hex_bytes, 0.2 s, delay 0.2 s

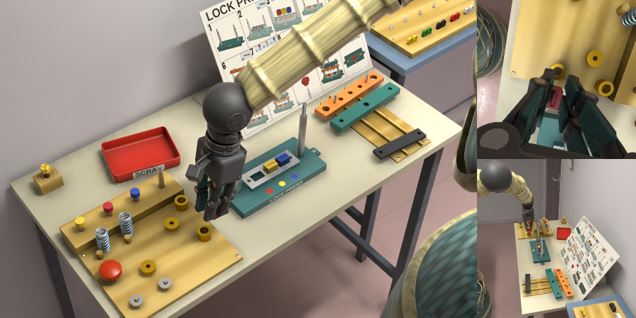R -48 1026 894, -14 99 -8, -57 -1 82, 17. Base. Camera 1117, 0 71 70, 100 0 0

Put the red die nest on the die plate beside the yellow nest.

5B57CD77580A7FF7CCE89800800800
